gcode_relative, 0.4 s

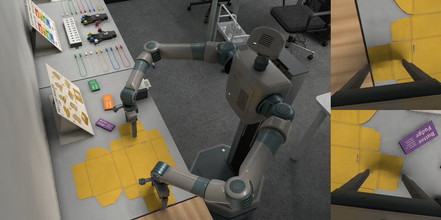R 647 -225 25, 0 5 -100, 0 -100 -5, 120. L 648 230 23, 0 -5 -100, 1 -100 5, 119. Base. Camera 916 844 1427, -27 -60 -75, -93 37 4

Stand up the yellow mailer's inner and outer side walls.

T1 G91 G1 X-1.0 Y9.0 Z-1.0
T2 G91 G1 X-0.1 Y-7.4 Z-0.7
